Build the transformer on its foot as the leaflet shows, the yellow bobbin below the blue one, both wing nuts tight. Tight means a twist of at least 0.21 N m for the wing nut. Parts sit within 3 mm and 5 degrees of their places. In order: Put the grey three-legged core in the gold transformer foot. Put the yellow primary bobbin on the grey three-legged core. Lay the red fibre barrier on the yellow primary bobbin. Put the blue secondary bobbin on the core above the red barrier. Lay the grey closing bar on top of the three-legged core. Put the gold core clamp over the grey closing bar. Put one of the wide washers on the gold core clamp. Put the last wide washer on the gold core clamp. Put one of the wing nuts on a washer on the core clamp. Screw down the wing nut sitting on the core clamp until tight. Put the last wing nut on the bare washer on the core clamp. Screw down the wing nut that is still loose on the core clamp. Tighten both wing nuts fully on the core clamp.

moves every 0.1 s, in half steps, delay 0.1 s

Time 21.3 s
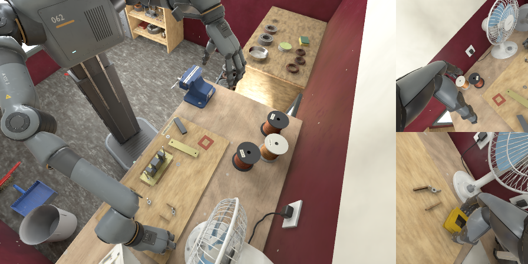C559 R475688252497598481599500485051t517512623i527580625m506580625r487540564e391611319 L520599366500600501427499569096t517513622i529394623m506393625r482393621e507596461

R500494500t501521497r500500497
R500488500r500500497
R500480500r500500497
R498470500e478484482
R499450504t502521497r500501498e465476475
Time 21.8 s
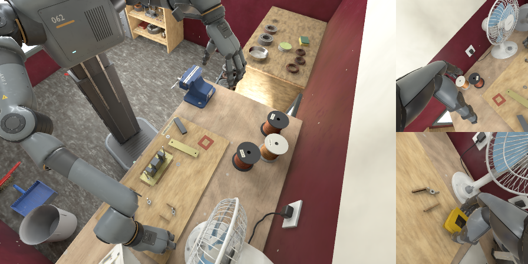C559 R475686252497598481599500485051t516512624i527579625m506579625r487540559e389610318 L520599365500600501427499569096t517513622i529394623m506393625r482393621e507596461

R499432506e458468471
R497416522500504500500
R491410543502506500500m500489497r500501499
R488422571502510500500
R485444593500514500500
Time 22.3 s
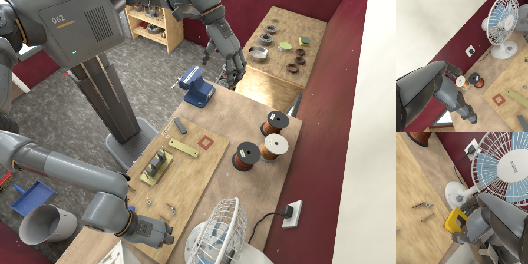C559 R474666258497598482598500482051t517512624i526579625m506579625r487542557e375601310 L520599365499600501427499569096t517513622i529394623m506393625r482393621e507596461

R483464609500514500500
R484478613500516500500
R485488614502516500500
R485492614502516500500
R485498614502516500500
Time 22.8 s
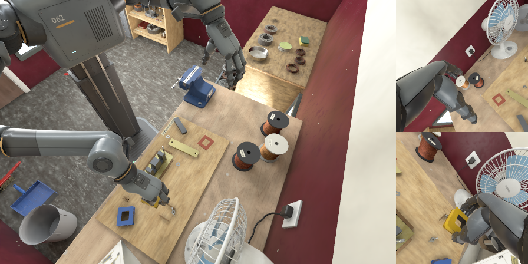C559 R469658288494598482595500468051t517512624i526579625m506579625r487542557e360600308 L520599366500600501427499569096t517513622i529394623m506393625r482393621e507596461

R483502615500516500500e499520506
R484508612500516500500e506524508
R486518602501516502500e516532510
R489532582501512502500e518534511
R493540554500506500500 L500500500
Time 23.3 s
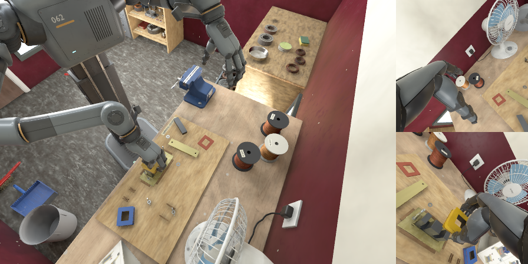C559 R465661317491598483589500454051t517512624i526579625m506579625r487542557e359606310 L520599366500600501427499569096t517513622i529394623m506393625r482393621e507596461

R498536524500502500500
R500526508
R500514502
hold
hold
